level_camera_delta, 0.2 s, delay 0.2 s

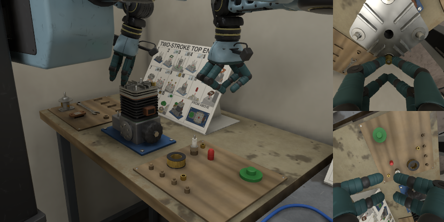R 144 217 722, 0 100 1, -93 0 -38, 14, tips 19 -15 109, 19 15 109, -19 15 109, -19 -15 109. L -146 217 888, -31 95 3, -10 0 -100, 7, tips 19 12 131, 19 -11 131, -19 -6 130, -19 4 130. Base. Camera 412, 0 34 94, 100 0 0

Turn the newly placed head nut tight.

R500500500500500500501t500500500i500500500m500500500r500500500 L510499513500623500493t500486494i500522489m500518491r500482490 B500500500
